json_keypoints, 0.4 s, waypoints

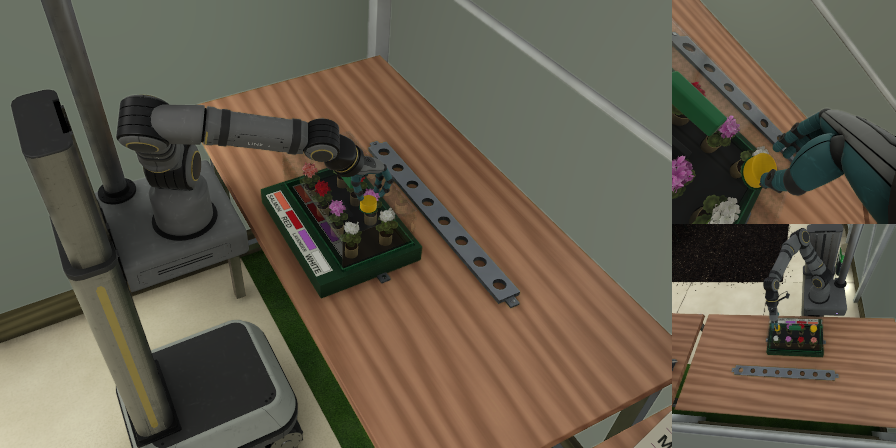R 403 -253 192, 3 1 -100, 100 0 3, 29, tips 12 20 106, 18 59 107, 3 63 107. Base. Camera -104 -1146 1116, 31 64 -70, 90 -44 -1
{"arm": {"points": [399.0, -254.3, 312.3, 378.2, -253.1, 191.7, 426.9, -253.0, 193.1], "thumb": [12.5, 19.8, 105.8], "index": [18.4, 59.4, 107.5], "middle": [3.0, 62.8, 106.8]}, "base": [0.0, 0.0, 0.000]}

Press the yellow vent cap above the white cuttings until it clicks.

{"arm": {"points": [397.7, -253.3, 364.3, 360.4, -252.3, 243.0, 442.6, -252.0, 245.7], "thumb": [12.3, 1.4, 104.5], "index": [17.4, 76.4, 105.5], "middle": [3.0, 76.8, 105.8]}, "base": [-0.2, -0.1, 0.000]}
